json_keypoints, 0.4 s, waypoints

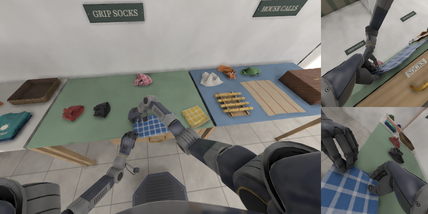R 518 121 817, 0 2 -100, 8 100 2, 22, tips 16 27 125, 21 62 126, 4 65 125, -12 65 122, -28 66 109. L 412 118 814, 77 -31 -56, -52 21 -83, 1, tips 15 -39 126, 21 -53 127, 4 -55 126, -12 -55 122, -28 -57 109. Base. Camera 106 -8 1492, 61 -7 -79, -12 -99 0
{"right": {"points": [517.5, 118.5, 936.8, 516.1, 100.5, 816.4, 519.5, 141.9, 817.3], "thumb": [15.7, 26.7, 125.2], "index": [21.1, 61.6, 126.0], "middle": [3.6, 65.0, 125.5], "ring": [-12.3, 64.5, 121.9], "little": [-28.0, 66.5, 109.2]}, "left": {"points": [318.9, 155.1, 881.0, 406.2, 120.3, 805.6, 416.9, 115.9, 822.9], "thumb": [14.8, -38.5, 125.5], "index": [20.8, -53.5, 126.5], "middle": [4.1, -55.3, 126.5], "ring": [-12.4, -54.9, 121.5], "little": [-27.8, -56.6, 109.2]}, "base": [0.0, 0.0, 0.000]}

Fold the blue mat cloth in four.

{"right": {"points": [516.5, 113.0, 932.9, 515.5, 103.5, 812.8, 517.4, 125.8, 813.1], "thumb": [14.6, 36.6, 124.3], "index": [21.1, 50.3, 125.9], "middle": [3.6, 56.0, 125.6], "ring": [-12.3, 54.4, 121.9], "little": [-27.1, 58.2, 109.2]}, "left": {"points": [319.3, 155.3, 880.6, 406.7, 120.3, 805.5, 417.0, 116.1, 822.1], "thumb": [15.6, -47.0, 123.2], "index": [21.2, -45.9, 124.1], "middle": [3.9, -50.2, 125.1], "ring": [-12.4, -46.8, 121.6], "little": [-27.8, -48.4, 109.3]}, "base": [0.1, 0.0, 0.000]}
